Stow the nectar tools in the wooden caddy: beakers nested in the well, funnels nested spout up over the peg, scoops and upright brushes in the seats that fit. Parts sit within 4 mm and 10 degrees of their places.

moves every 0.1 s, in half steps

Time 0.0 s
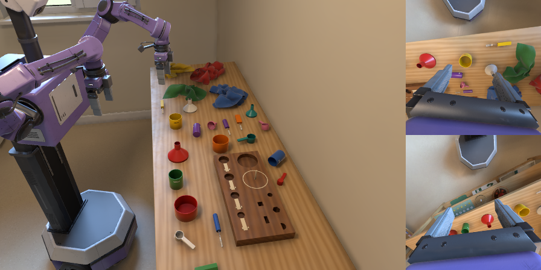C538 R410647482500600500515500599094e364597411 L459653551500600500514500599094e396594605

hold
B500500497
B500500489
B500500478
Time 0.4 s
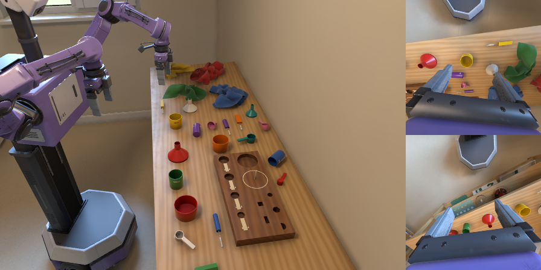C538 R409647480500600500516500599094e363597411 L460653549500600500516500599094e396594605

B499500466
R499500496 L499500496 B499500455
L499500496 B499500445
B499500437
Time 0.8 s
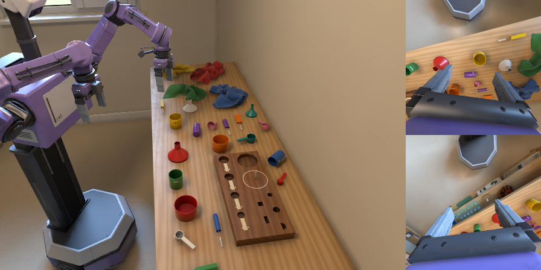C538 R403647470500600500529500596094e350598408 L462653531500600500529500596094e405594596

L501500496 B498500430
B498500423
B498500418
B499500415
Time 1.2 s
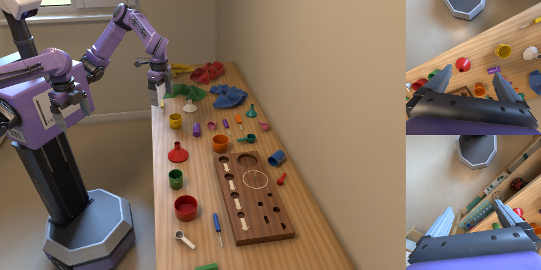C538 R390647455500600500549500587094e325598406 L460653502500600500549500587094e419594578

B499500414
R498500500 B498500414
B498500416
B498500420
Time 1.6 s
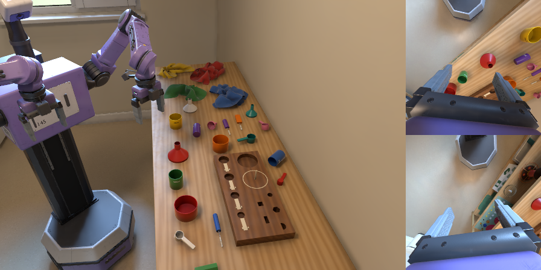C538 R372647443500600500568500573094e298598410 L452653472500600500568500573094e430594556

B499500425
B499500431
R502500500 B499500438
B499500447
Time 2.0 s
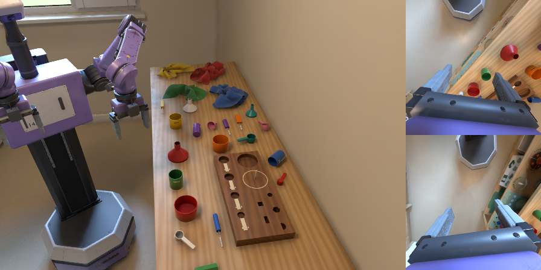C538 R357647436500600500581500559094e276598419 L440654449500600500581500559094e434594535

B499500458
R502500502 L502498502 B499500469
B499500480
L504500503 B500500491
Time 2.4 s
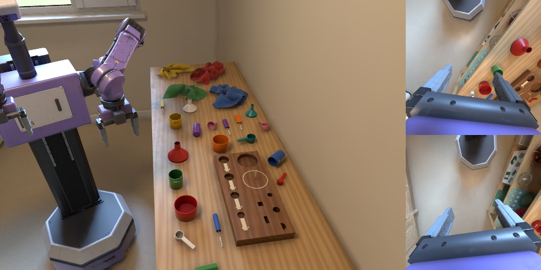C538 R349647434500600500585500552094e267598424 L434653441500600500585500553094e435594525

R504498501 L503500505 B506500502
B517500512
R504500499 B530501520
B542501528
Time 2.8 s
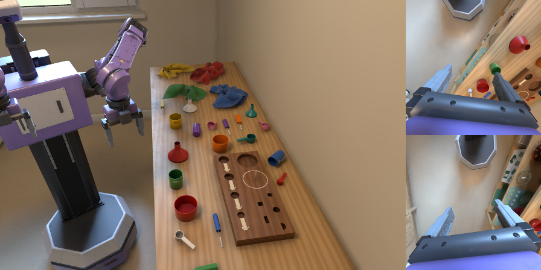C538 R357647429500600500583500556094e272597418 L441653439500600500583500556094e438594523

L507506493 B552502533
B560502538
B566503542
B570503544
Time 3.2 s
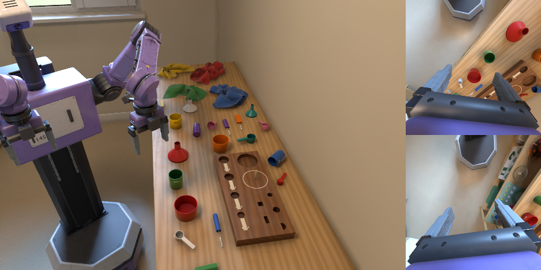C538 R381647412500600500577500564094e296597394 L463653432500600500577500564094e450594516

B571503545
B569503543
B566503541
B560502537
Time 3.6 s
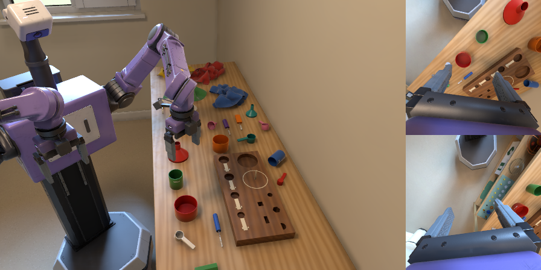C538 R410647397500600500568500573094e328597368 L489654426500600500568500573094e466594508

B551502531
B540501525
R495498503 B529501518
L493496503 B516500509
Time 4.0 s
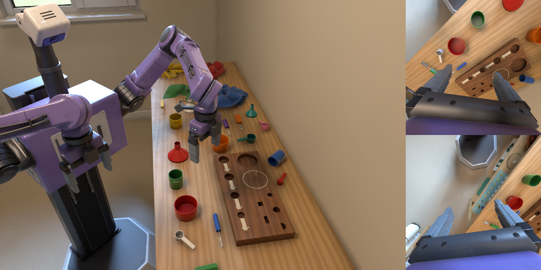C538 R427647390500600500563500577094e350597355 L504654424500600500563500577094e477594504

hold
R493498503
hold
hold
